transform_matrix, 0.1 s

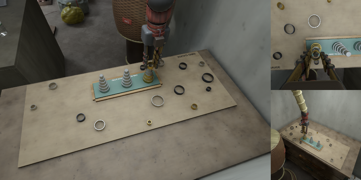R 433 272 142, 0 0 -100, 73 -68 0, 31. Camera 887 446 635, -50 -27 -83, -51 86 3
matrix: 0.681 0.732 -0.002 0.433 0.732 -0.681 0.001 0.272 -0.001 -0.002 -1.000 0.142; gripper: 0.031

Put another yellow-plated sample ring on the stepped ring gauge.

matrix: 0.681 0.732 0.002 0.432 0.732 -0.681 0.002 0.271 0.002 0.000 -1.000 0.139; gripper: 0.022
